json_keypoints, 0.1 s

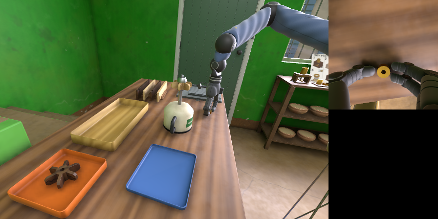R 628 -289 2, 0 1 -100, -14 -99 -1, 36, tips 0 -30 158, 15 28 159, -15 28 159. Camera 586 527 394, 32 -84 -45, -93 -38 5
{"arm": {"points": [628.1, -289.3, 121.6, 631.5, -260.9, 1.7, 623.8, -316.1, 1.4], "thumb": [0.0, -30.2, 158.2], "index": [15.2, 27.9, 159.1], "middle": [-15.2, 28.2, 159.2]}}

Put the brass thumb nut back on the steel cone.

{"arm": {"points": [628.3, -289.5, 119.5, 631.4, -262.8, -0.3, 624.2, -314.2, -0.7], "thumb": [0.0, -25.2, 158.2], "index": [15.2, 24.9, 160.1], "middle": [-15.2, 25.3, 160.2]}}
